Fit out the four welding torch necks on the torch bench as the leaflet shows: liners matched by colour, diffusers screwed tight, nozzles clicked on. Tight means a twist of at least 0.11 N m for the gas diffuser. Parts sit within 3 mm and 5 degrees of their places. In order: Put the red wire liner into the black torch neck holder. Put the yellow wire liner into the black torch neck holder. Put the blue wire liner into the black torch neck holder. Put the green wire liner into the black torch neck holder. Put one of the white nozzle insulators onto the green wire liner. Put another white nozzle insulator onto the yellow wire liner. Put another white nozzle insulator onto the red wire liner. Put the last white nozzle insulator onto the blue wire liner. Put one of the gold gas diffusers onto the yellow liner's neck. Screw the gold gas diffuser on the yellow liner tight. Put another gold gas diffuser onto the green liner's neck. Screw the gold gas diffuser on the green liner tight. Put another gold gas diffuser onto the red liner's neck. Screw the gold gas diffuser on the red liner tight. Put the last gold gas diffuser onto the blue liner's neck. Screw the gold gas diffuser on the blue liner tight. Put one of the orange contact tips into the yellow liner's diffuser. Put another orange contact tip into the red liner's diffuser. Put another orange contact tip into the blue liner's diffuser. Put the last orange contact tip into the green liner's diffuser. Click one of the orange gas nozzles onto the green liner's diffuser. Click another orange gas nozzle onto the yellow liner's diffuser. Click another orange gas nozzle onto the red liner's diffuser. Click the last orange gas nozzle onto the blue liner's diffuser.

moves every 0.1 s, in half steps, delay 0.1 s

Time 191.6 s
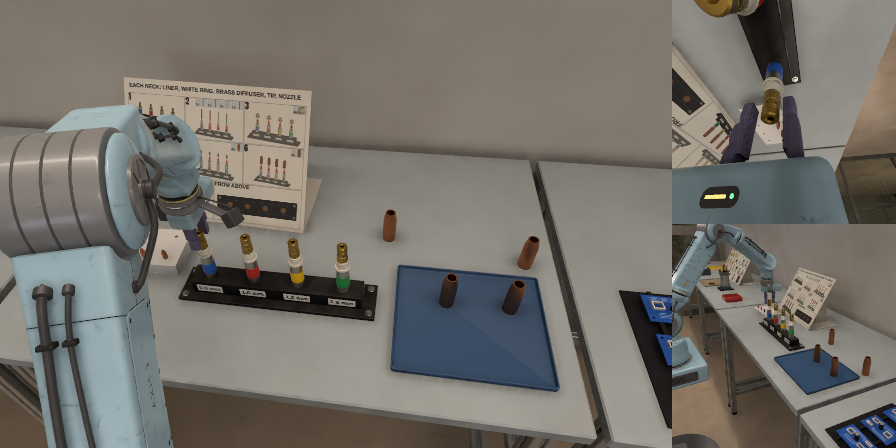C544 R435645387500600500496500400030e447556316

R513500502500394500500e527504506
R511500507501398502500e525506507
R509498508501414502500
R504500507500434500500
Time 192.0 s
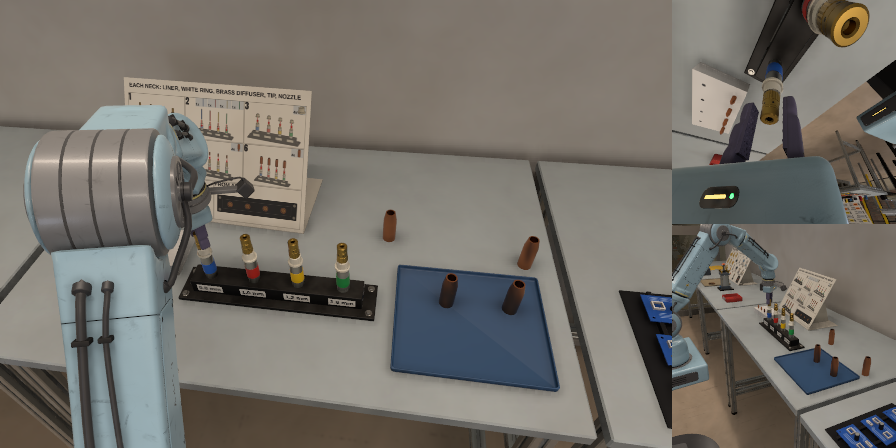C544 R438644388500600500571500430030e455557318

R498500507500456500500
R494500506500474500470
hold
R499502503498498501500
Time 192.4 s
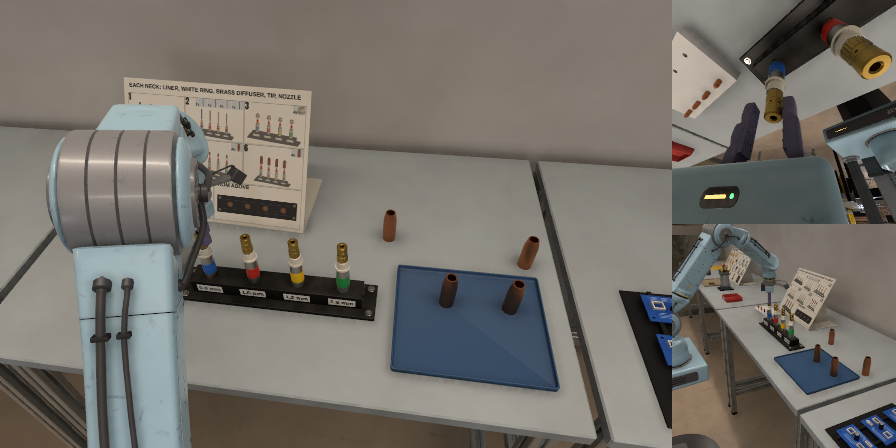C544 R437644389501600500585499448025e456558319

hold
R502500499500500500500
hold
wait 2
R499500498500518500500
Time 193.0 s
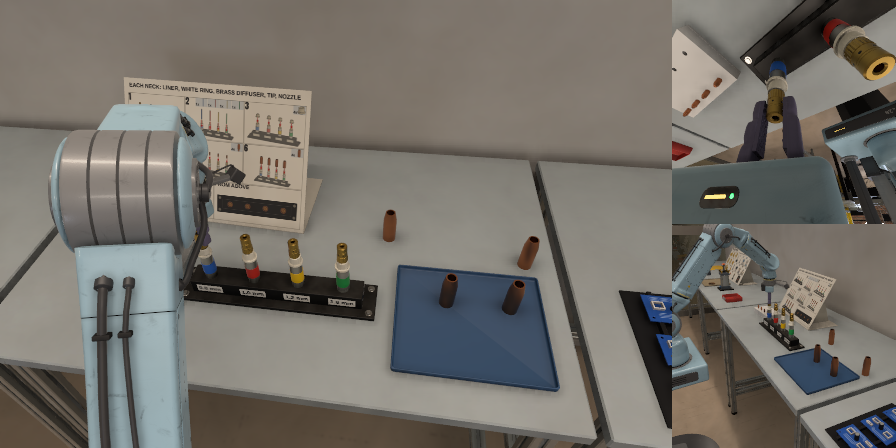C544 R437644389500600499586499448017e457558319

R499500498500540500500
R499500496500562500500
R497500497499580498500
R495500497499598498500
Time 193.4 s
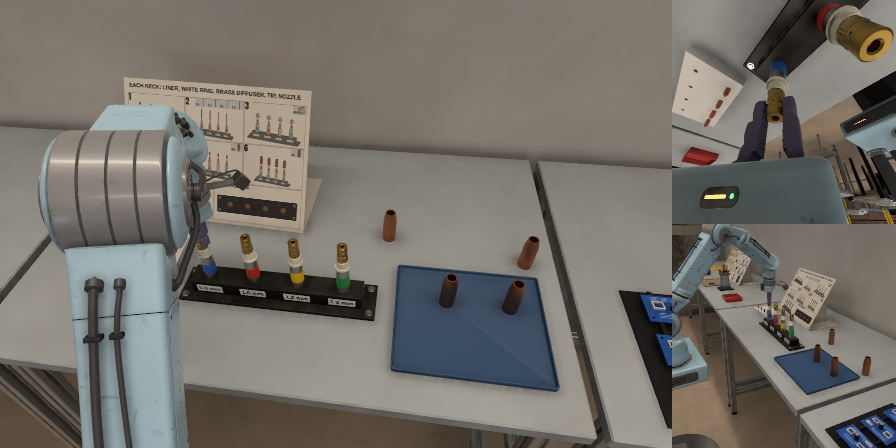C544 R437644389500600499569500427017e455558318

R493500498499606498500
R492500501499612498500
R492500501499612498500
R492500502499612498500
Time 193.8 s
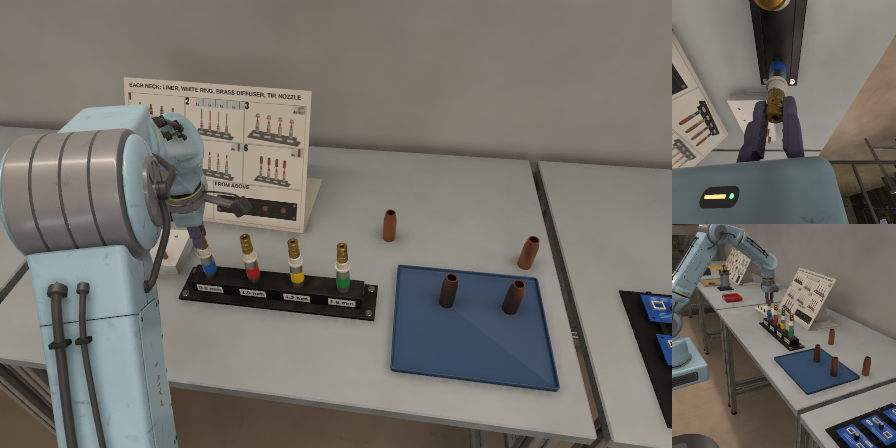C544 R435644388500600500498500400017e448557317

R493502504499610498500
R495502506499610498500e458506501
R496502508499610498500
R499502509499608498500
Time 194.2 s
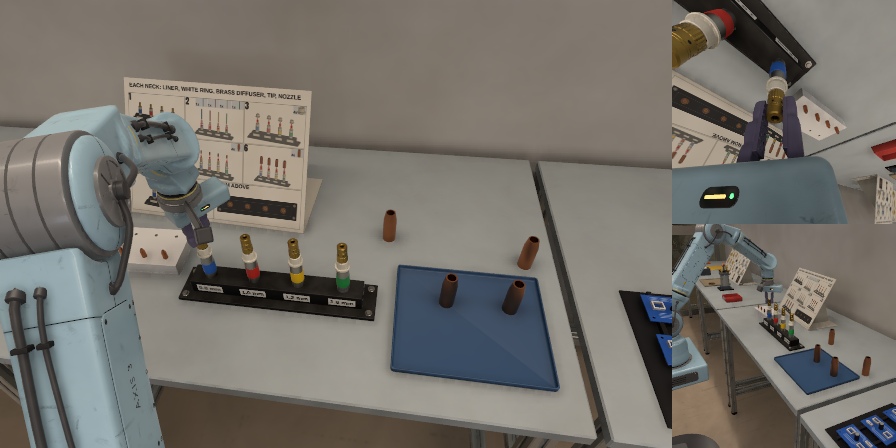C544 R433644389500600500423500436017e440557316

R501502508499610498500
R503502510499612498500
R505502509500612500500
R507502508500612500500
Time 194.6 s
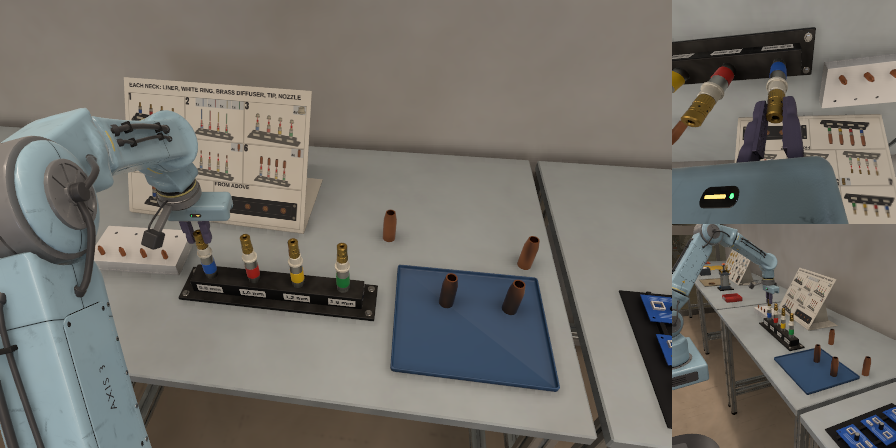C544 R433644391500600500401500513017e433559317

R509502508499612498500
R508502506499610498500e457520503
R509502503499610498500
R511500503499610498500
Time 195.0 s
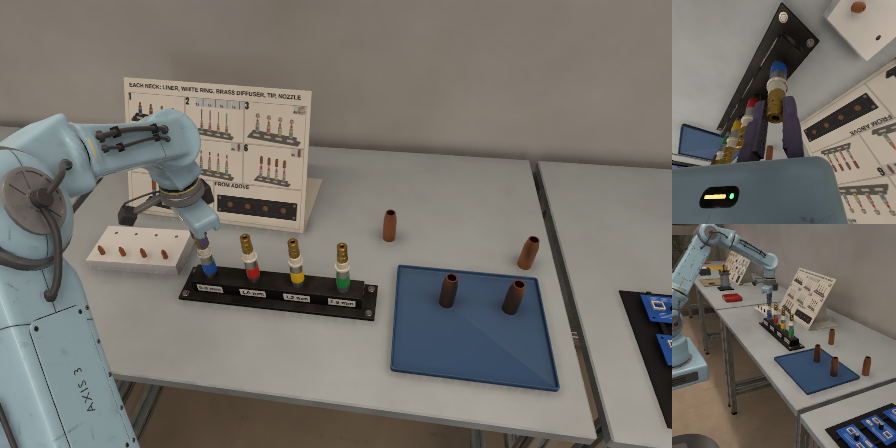C544 R434644392500600500444500583017e425563317

R511500501499610498500
R512500498499612498500
R511500496500610500500
R509500495500608500500
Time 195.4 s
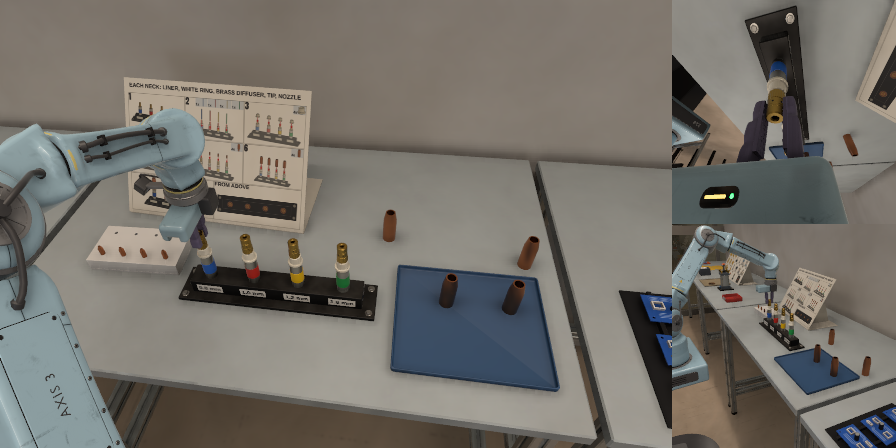C544 R435645392501600500525500597017e416567318

R508500493499612498500e452532501
R508500491499610498500e450536501
R505500490501610497500
R503500491501602497500
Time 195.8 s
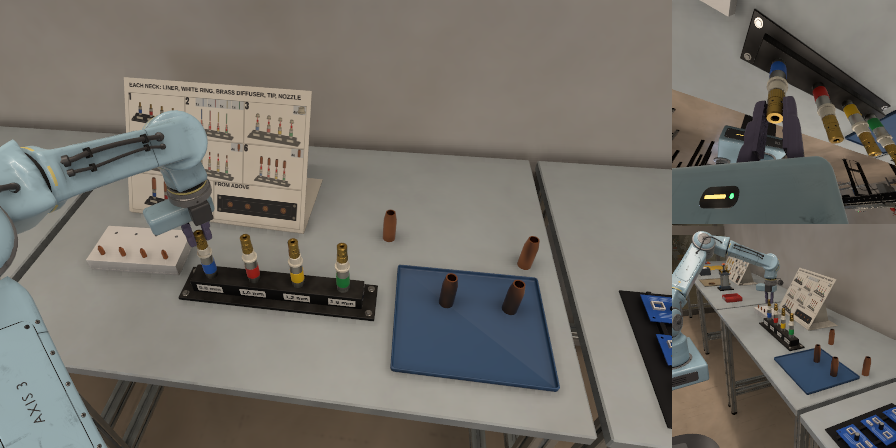C544 R436645391500600499588500547017e407574318

R501500491500588500500
R500500494500570500500
R501500496500548500500
R501500497500526500500
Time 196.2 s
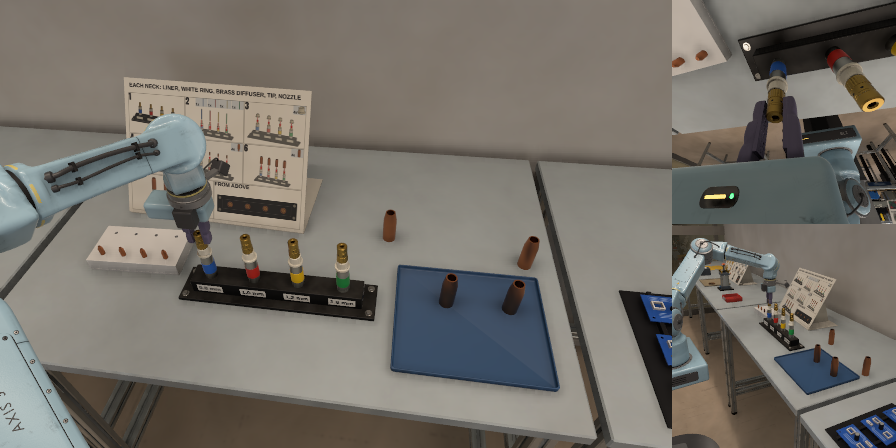C544 R437645390500600499598500482017e399581319

hold
hold
R501500497499508498500
R501500497499518498500
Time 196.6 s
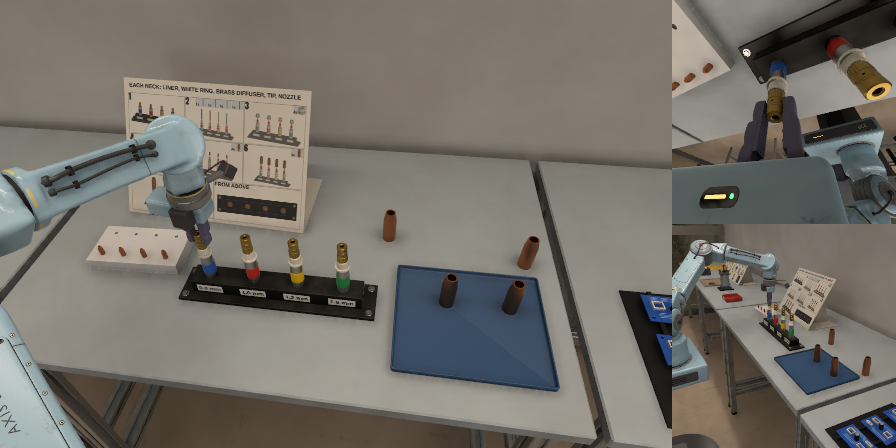C544 R437645389500600499595500470017e398582319

R501500497500522500500
R501500497500522500500
R501500497500522500500
R501500497499522498500
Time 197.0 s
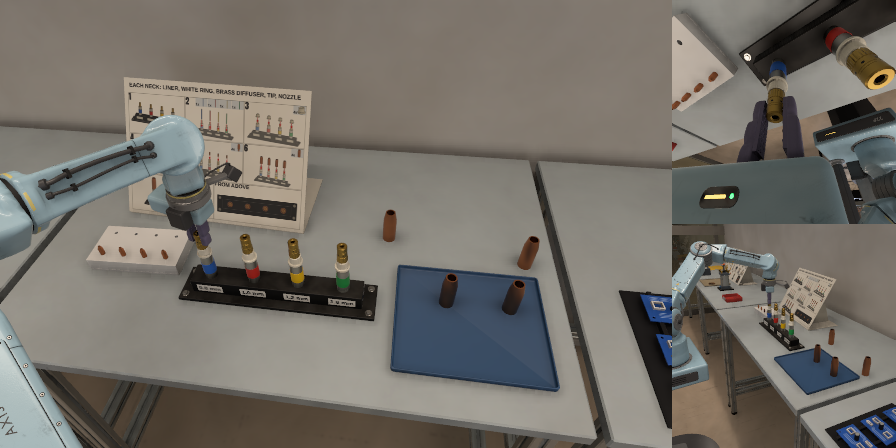C544 R436645389500600499590500456017e397584319

R499500498499522498500
R499500498500522500500
R501500497500522500500
R501500497500522500500
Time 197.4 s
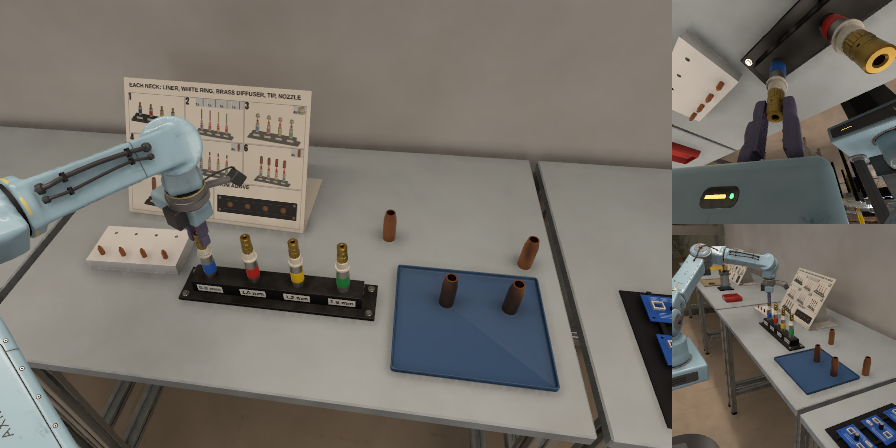C544 R436645389500600499581500442017e395586319

R501500497499522498500
R501500497499524498500
R501500497500522500500
R501500497500522500500e485526505
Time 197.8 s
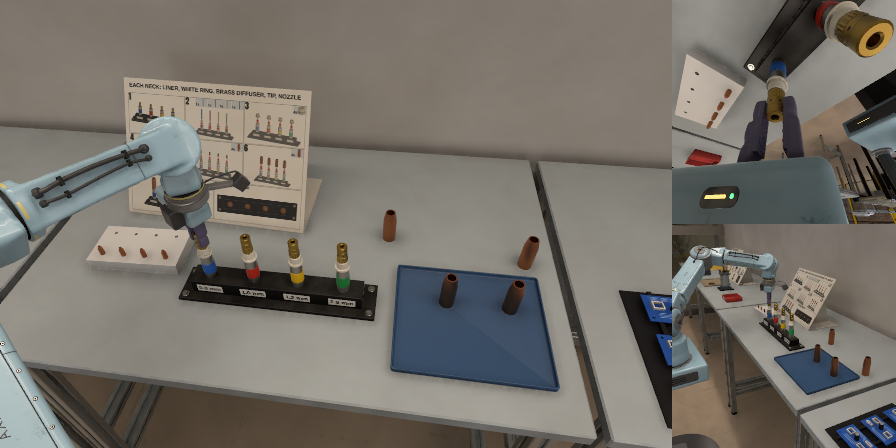C544 R436645388500600499569500427017e393589320

R501500497499516498500
R502500499499512498500e489524506
R502500499500508500500
R502500499500508500500e495516506
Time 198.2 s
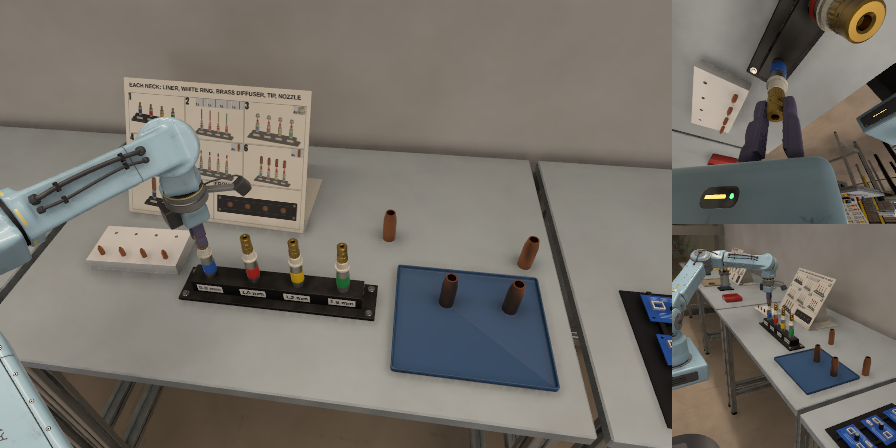C544 R435645388500600499561500421016e391593321

R502500499499508498500e493518504
R502500499499508498500e493518504
R504500499500508500500e495516504
R504500499500508500500e495514504
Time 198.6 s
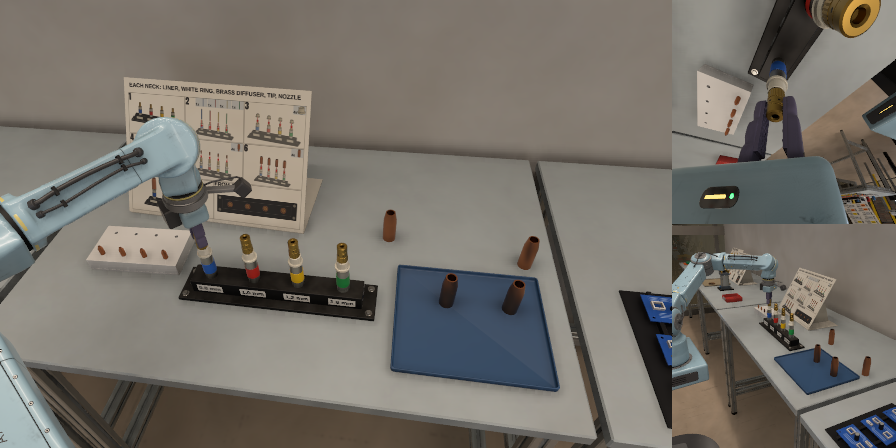C544 R435645388500600499557500418016e389597321

R502498499499508498500e495514504
R502498499499508498500e495516504
R502498499500508500500e495516504
R502498499500510500500e497512503
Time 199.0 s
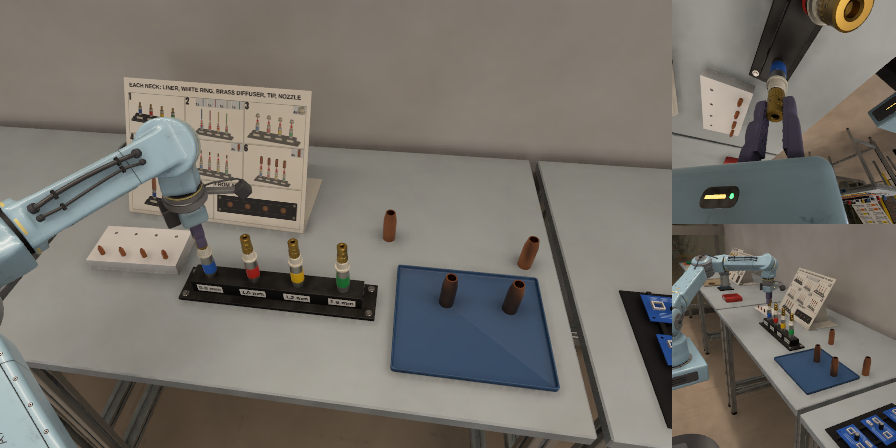C544 R435645388500600499552499415016e388600322

R504498499500510500500e497514503
R500500500500500500500e500500500
hold
hold
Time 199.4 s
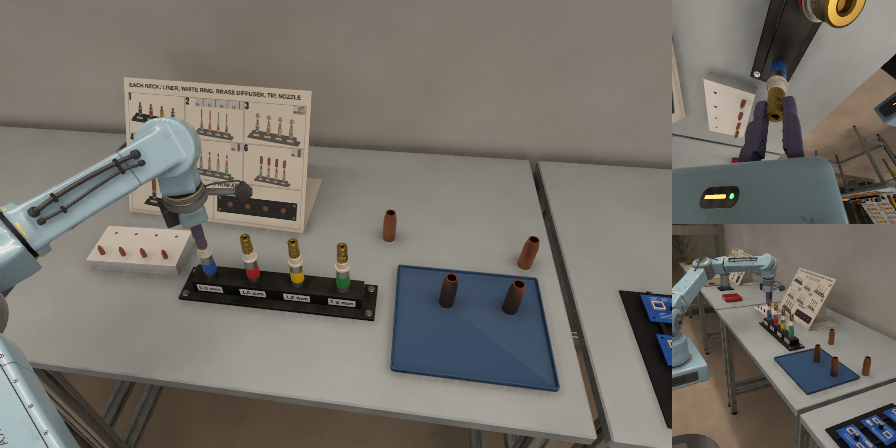C544 R435645388500600499548500413016e388602323

hold
hold
R500500500500500500514
R500500500500500500510
hold
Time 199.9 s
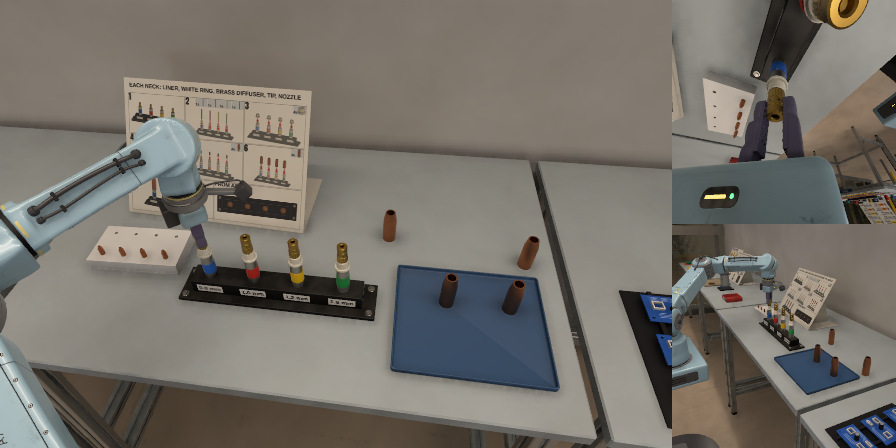C544 R435645388500600500549500413017e388601323

R500500500
hold
R501488497e500498500
R501470497500500500491e502496499
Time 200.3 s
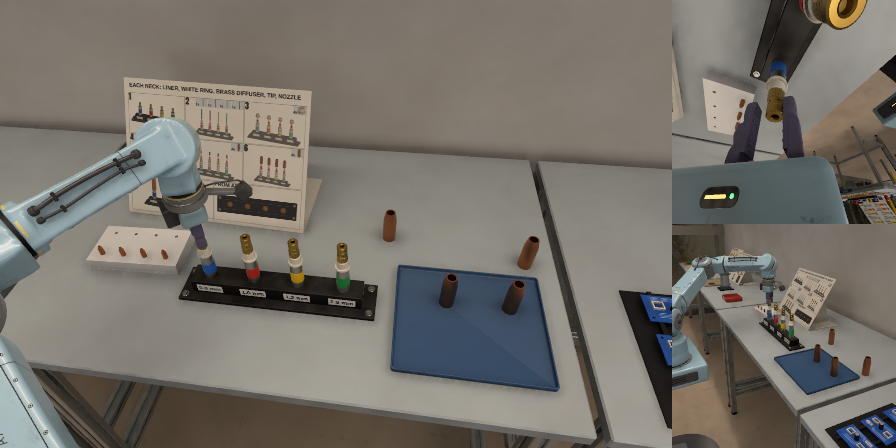C544 R435645388500600500549500413026e388601323

R494460502500488500500e506486498
R482460510500472500500e511472494
R467470521500462500500
R453490530500454500500
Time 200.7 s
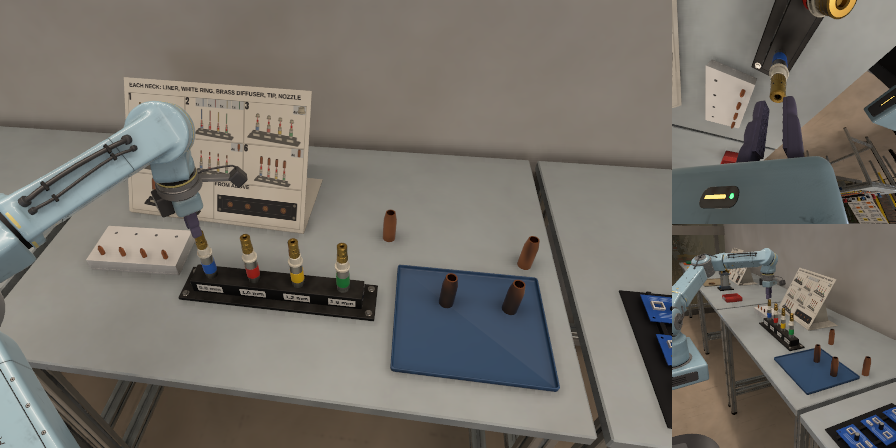C544 R434637389500600500557500418017e389598322

R444510535500450500500
R442522535500450500500
R443538537500450500500
R443554537501450502500
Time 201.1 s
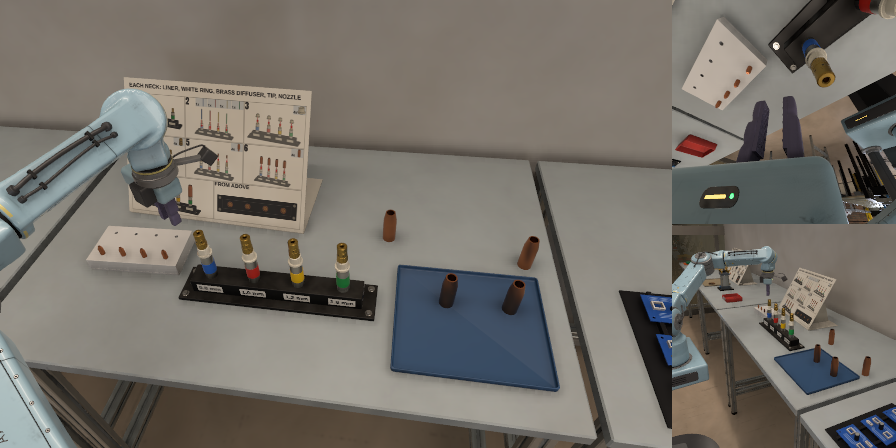C544 R422638396500600499583499444017e390596322

R451568530501454502500
R461580523501460502500
R476576516502470499500
R488556508502482499500
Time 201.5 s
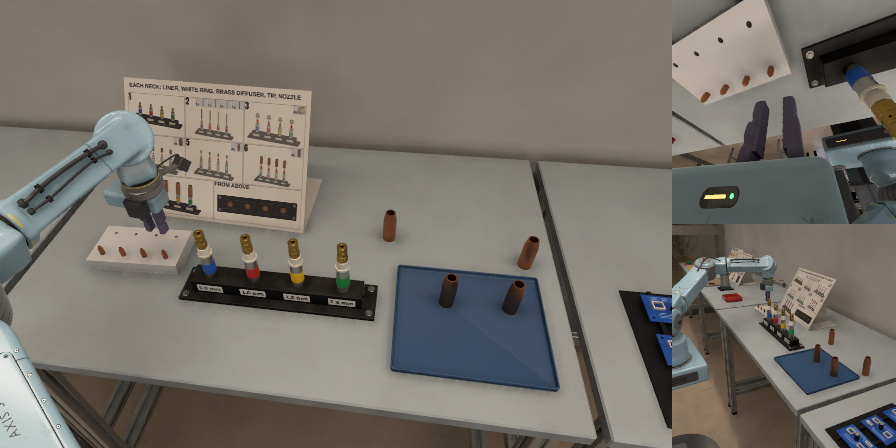C544 R411652402500600499597500476017e389604325

R496530501500492500500
R500512500
hold
hold
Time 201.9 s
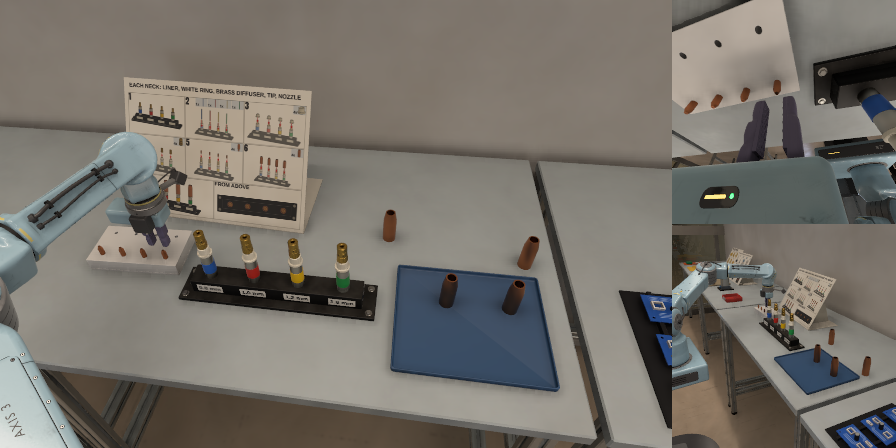C544 R410660404500600499599500484017e388608325

R500502500
R498512501
R497524499
R496534499
R496538499
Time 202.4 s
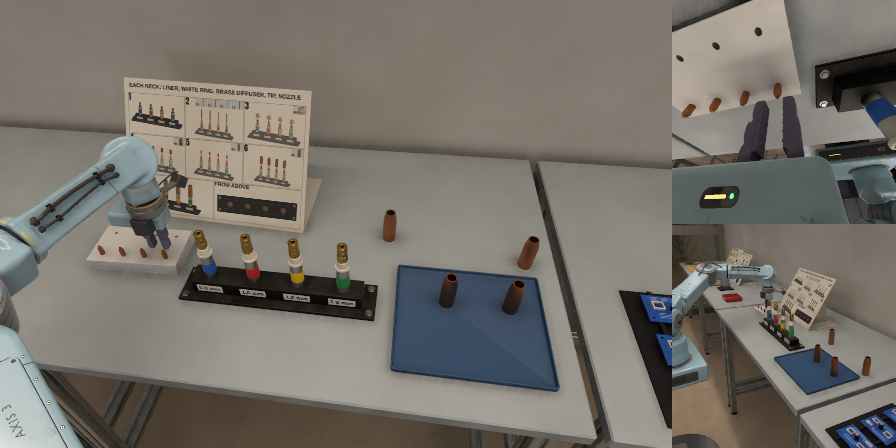C544 R409663403500600500599500484017e387610326

R496530499
R497520499
hold
hold
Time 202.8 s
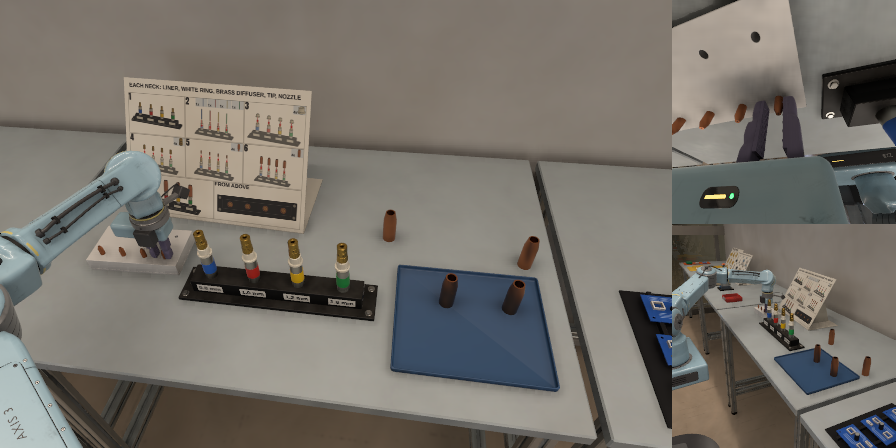C544 R409670403500600499599500484017e386613326

hold
R500500500500500500482
hold
hold
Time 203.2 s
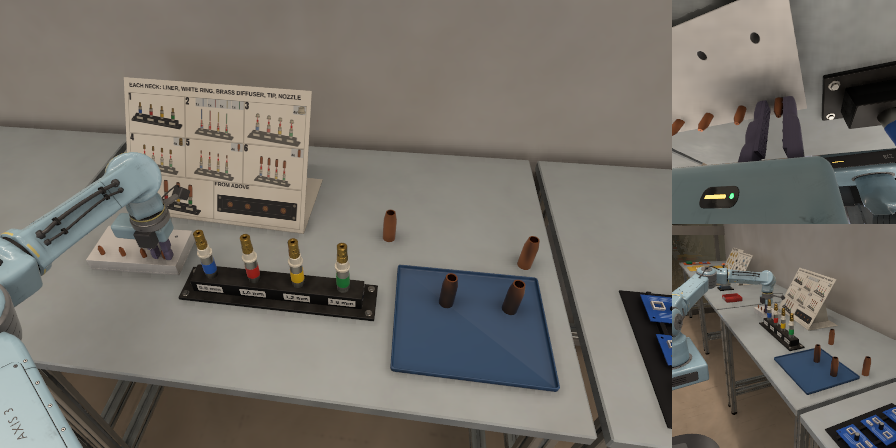C544 R409670403500600499599500484012e386614326

hold
hold
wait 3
R500482500e503492501
R502460499e506478500
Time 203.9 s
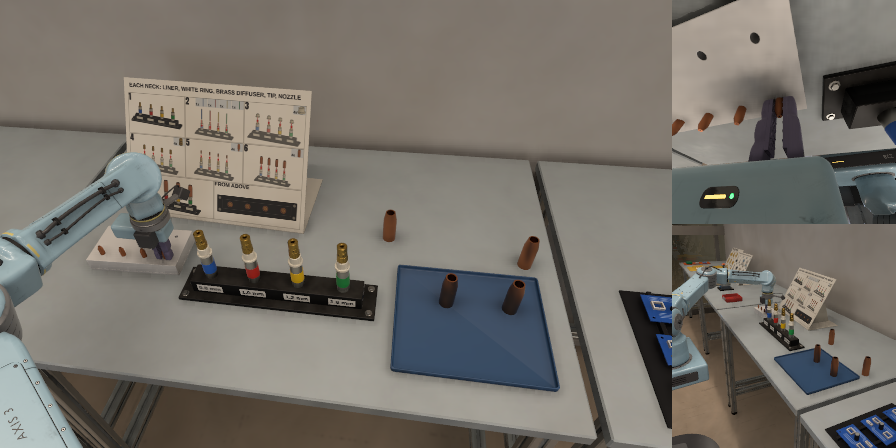C544 R409670403500600499599500484008e386614326

R510434497e511460496
R520418496e518448496
R533408492500498500500e523440495
R546414487
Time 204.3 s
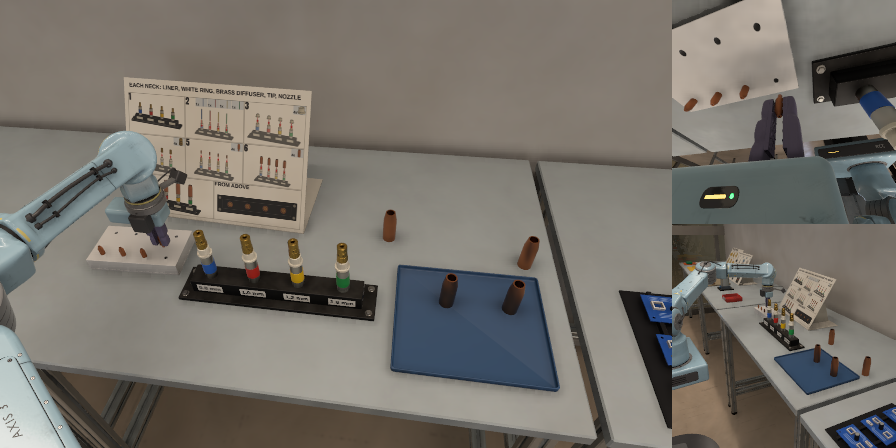C544 R411657403500600500599500484008e388606325

R562422482
R573434479
R581444476
R584452475498498501500
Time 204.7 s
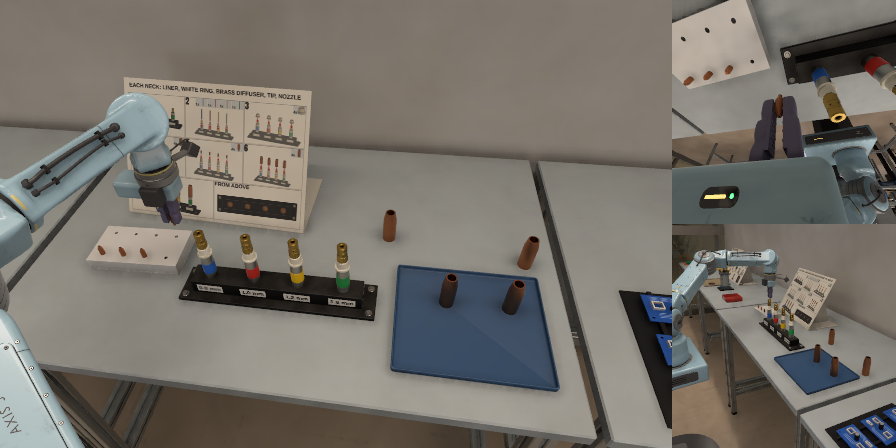C544 R426638399500600500599500485008e396590323

R593462475
R597470473
R598478471
R600484470502498499500
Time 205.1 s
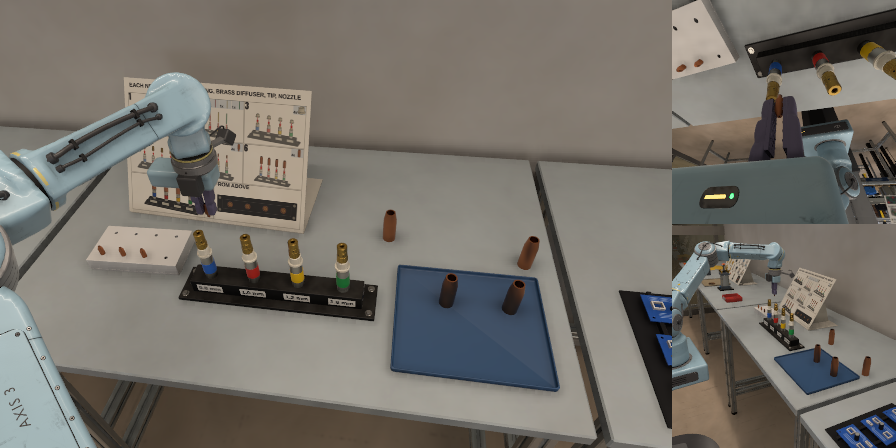C544 R443631394499600499599500486008e403583323

R596494472
R594502472e539488517
R593512475
R583520478
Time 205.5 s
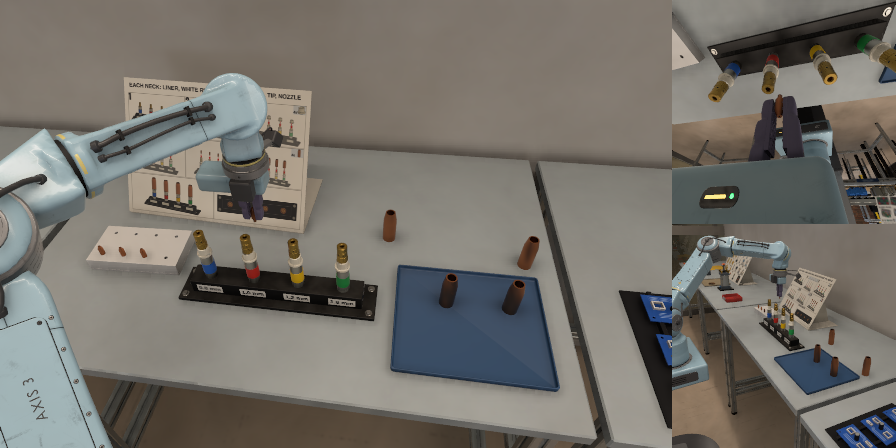C544 R465629387499600500599501487008e412577325

R558524484
R532524490
R513516496499498498500
R504506499
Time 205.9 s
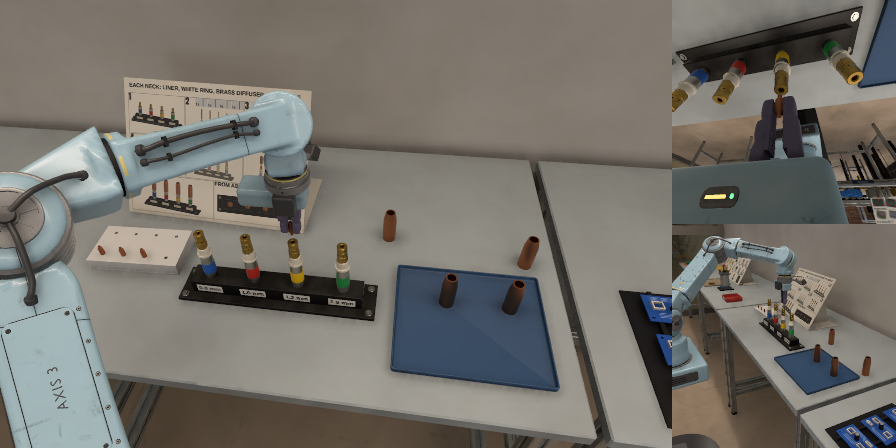C544 R478634384499600500599501487008e418577329

hold
R500500500
hold
R496502499
R491502499
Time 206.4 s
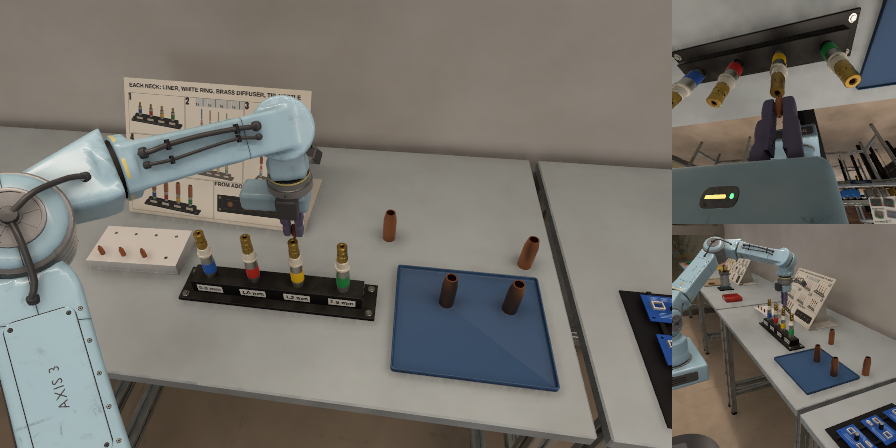C544 R479635383500600500599500488008e418578329

R493506498
R497510499
R500512500
R500512500
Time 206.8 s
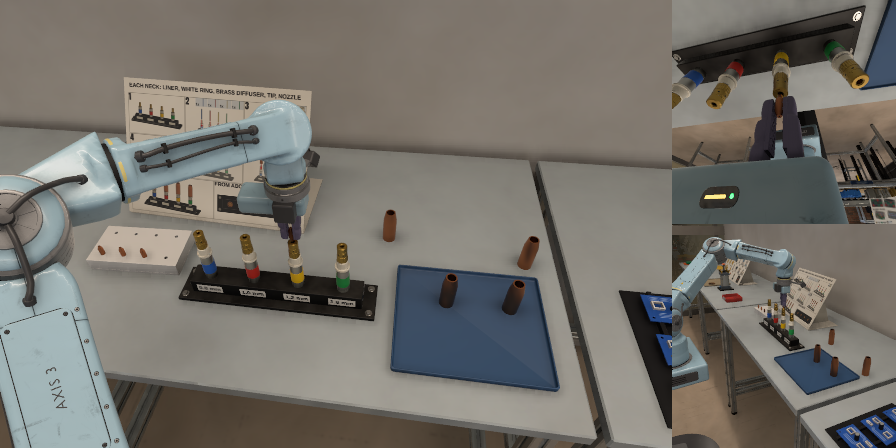C544 R477637383500600500599500488008e417578329

R500512500
R500512500
hold
hold
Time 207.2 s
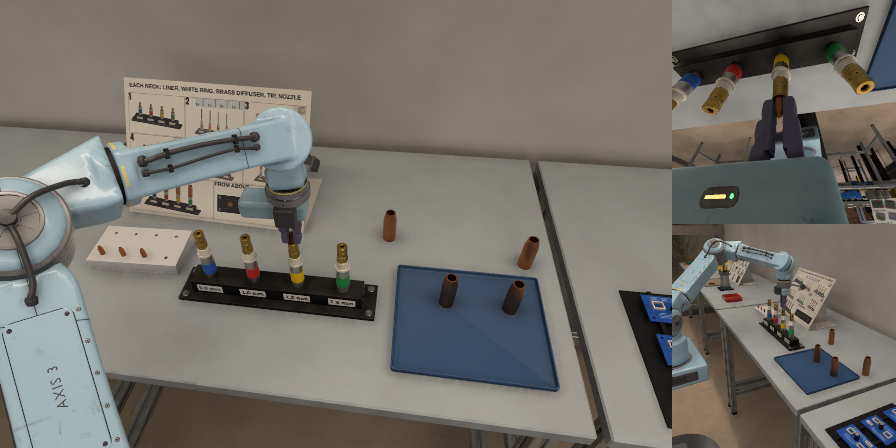C544 R477639383500600500599500488008e417580330

hold
R500502500498500501514
R500502500498500501508
hold
hold
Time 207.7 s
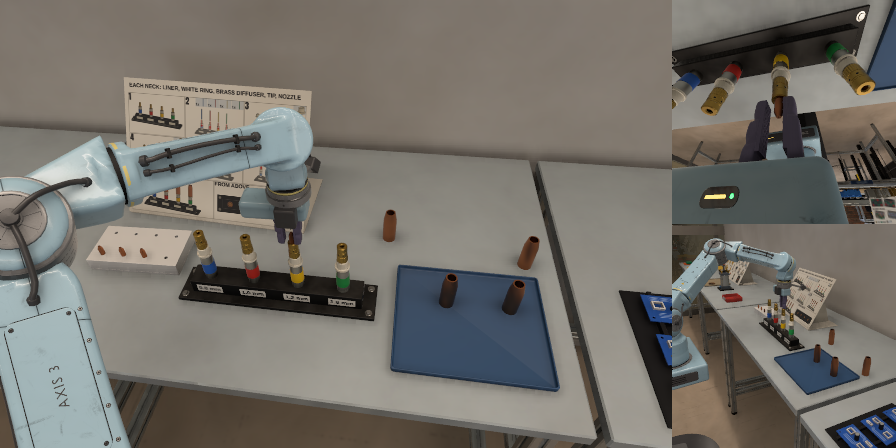C544 R478639383500600499599500488016e417580330

R502490499
R504472501
R487458504
R454456513500502500500
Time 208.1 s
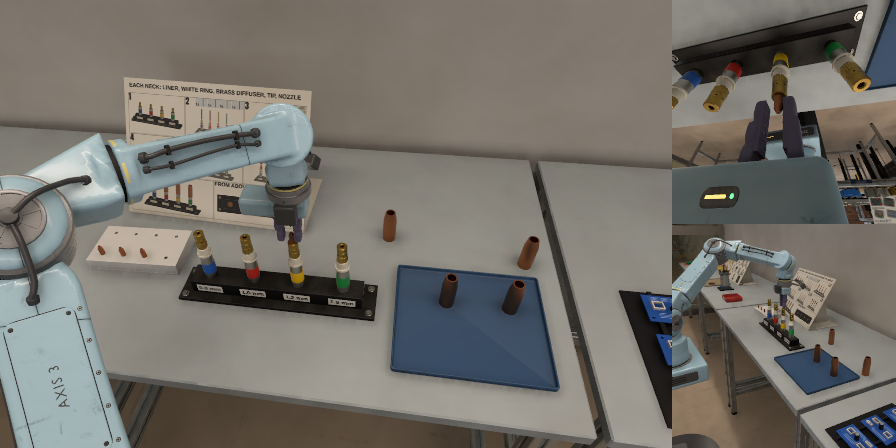C544 R478637383500600499599500488016e418579330

R423468520
R407486525502504499500
R402502527
R398510528500502500500
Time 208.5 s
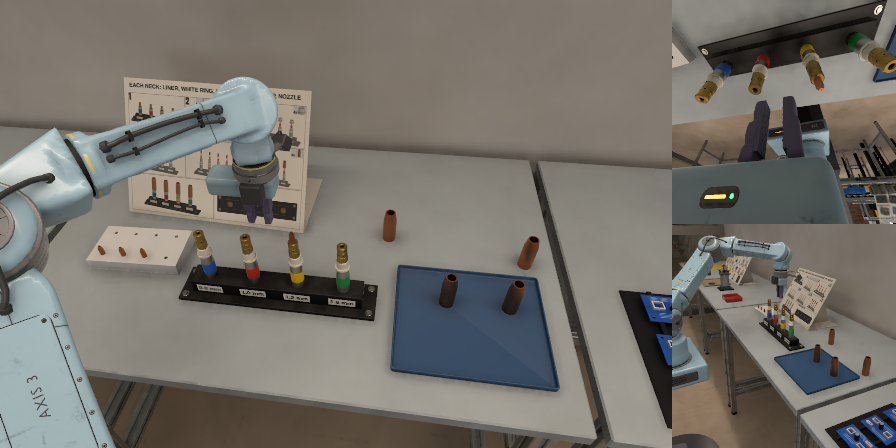C544 R463630387500600500599500486016e411578325

R400516528
R400522528500502500500
R398526528500502500500e455544497
R400528528500502500500
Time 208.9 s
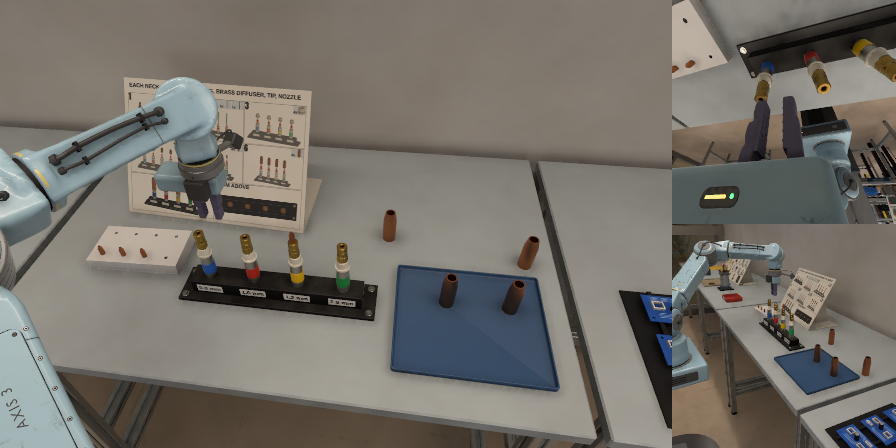C544 R441633393500600500599500484016e401584323

R403532527501502502500
R405538526501502502500
R409546525500502500500
R411552524500502500500
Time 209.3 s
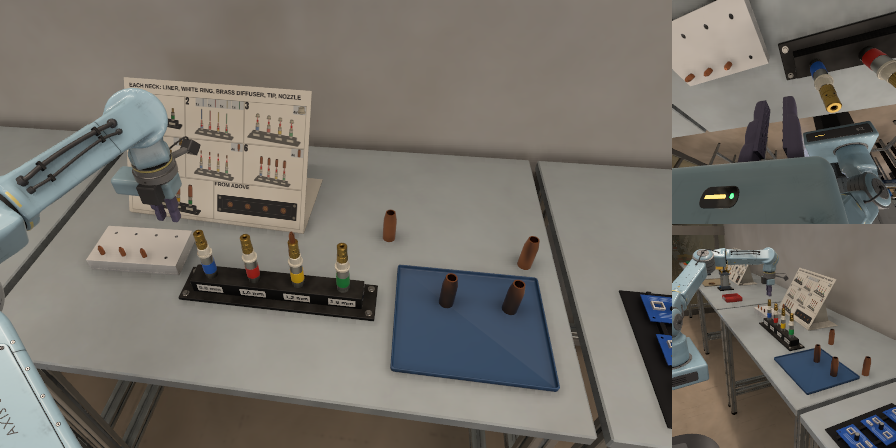C544 R420640399500600499598500482016e393594323

R421560521501502502500
R437568518503502501500
R454566513502502499500
R473552507
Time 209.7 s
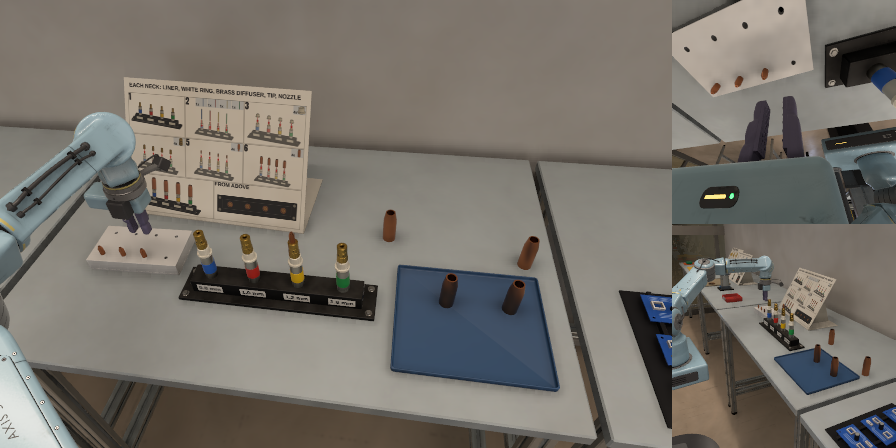C544 R402653404500600500598500481016e387606324

R489530504
hold
R501502502
hold
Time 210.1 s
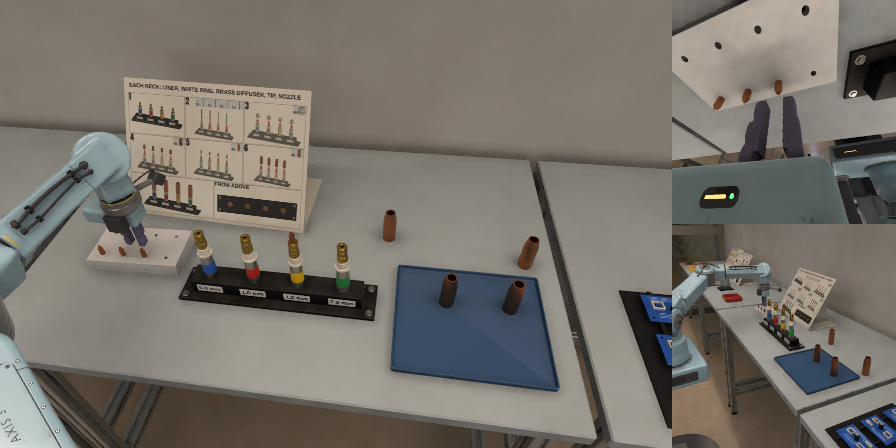C544 R398661405500600500598500480016e385611324

hold
hold
R500512500
R500524500498500501500e494524502
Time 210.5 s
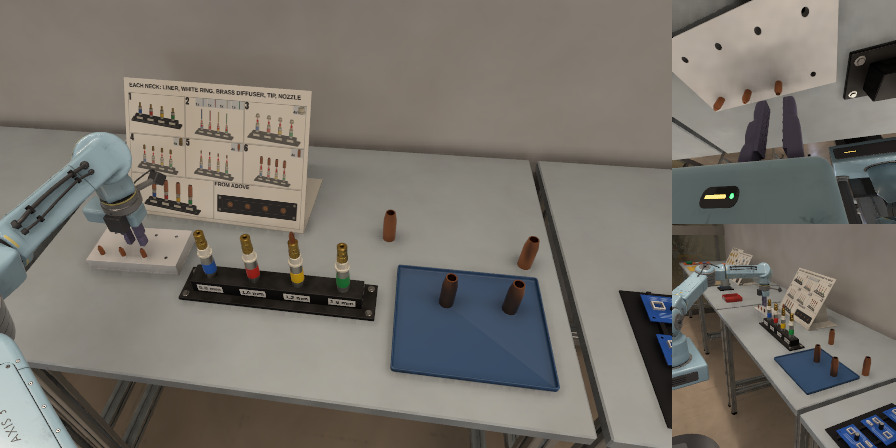C544 R398661405500600500598500480016e385611324

R497534499e492530502
R498536501e496520501
R498530501e496518501
R498520501e496514499
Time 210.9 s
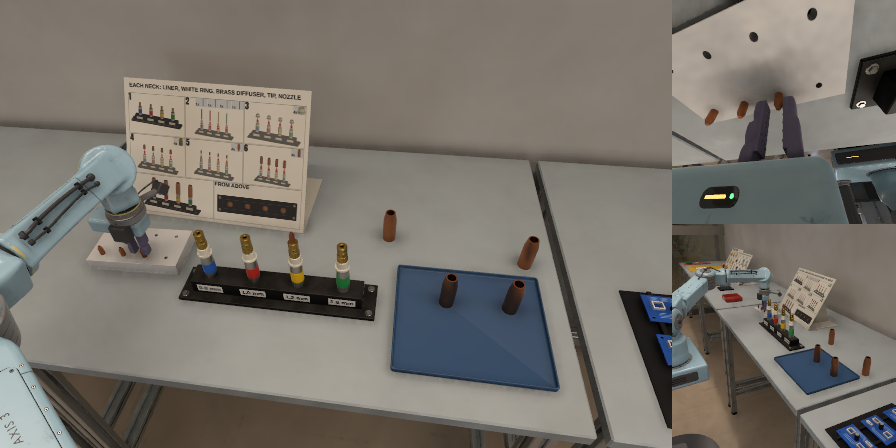C544 R398668405500600499598500480016e384616325

hold
hold
R500502500
R500500500500502500483
R500500500
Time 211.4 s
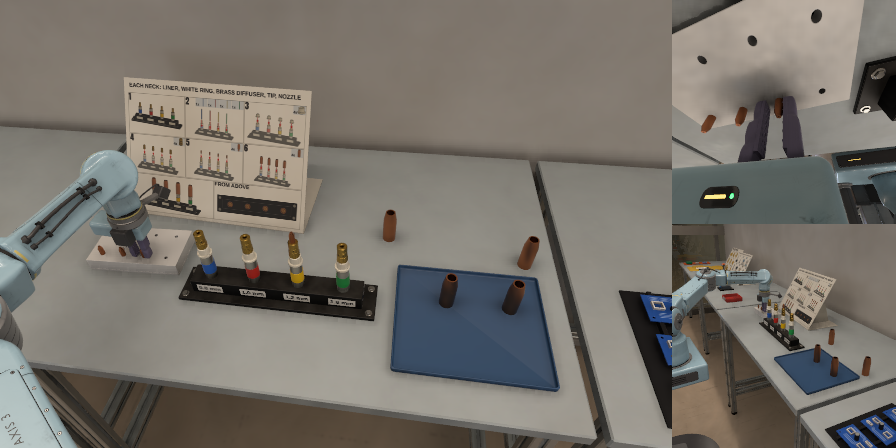C544 R398670405500600499598500480016e384618325

hold
hold
hold
hold
